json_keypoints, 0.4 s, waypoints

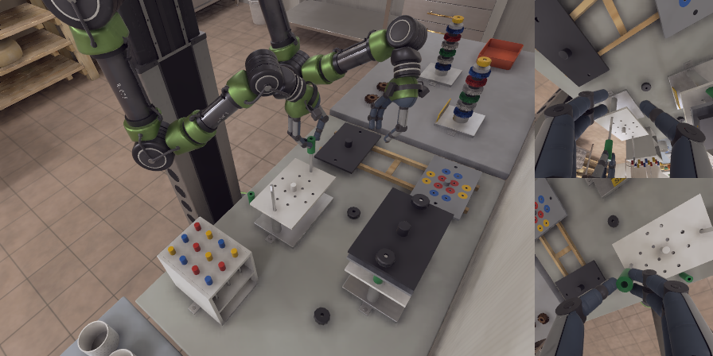R 373 51 224, 19 7 -98, -37 -92 -14, 13, tips 0 -16 145, 12 14 146, -12 14 146. L 501 194 212, -15 -27 -95, 83 -55 2, 43, tips 0 31 145, 12 -30 147, -12 -30 146. Base. Camera 750 -504 800, -48 48 -73, 77 64 -9
{"right": {"points": [350.2, 42.1, 341.3, 378.6, 66.1, 226.0, 366.5, 35.6, 221.4], "thumb": [0.0, -15.9, 144.8], "index": [11.5, 14.4, 146.4], "middle": [-11.5, 14.1, 146.4]}, "left": {"points": [518.8, 227.3, 325.5, 526.9, 177.0, 212.4, 474.1, 211.8, 210.8], "thumb": [0.0, 30.7, 145.3], "index": [11.5, -29.5, 146.9], "middle": [-11.5, -29.7, 146.4]}, "base": [0.0, 0.0, 0.000]}

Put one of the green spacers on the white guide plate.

{"right": {"points": [350.0, 41.8, 320.7, 376.7, 59.9, 204.7, 369.4, 41.5, 201.8], "thumb": [0.0, -11.2, 143.3], "index": [11.5, 8.5, 144.4], "middle": [-11.5, 9.4, 145.1]}, "left": {"points": [518.8, 227.3, 325.5, 527.2, 176.8, 212.4, 473.9, 211.9, 210.8], "thumb": [0.0, 30.3, 145.3], "index": [11.5, -29.4, 147.0], "middle": [-11.5, -29.3, 147.0]}}
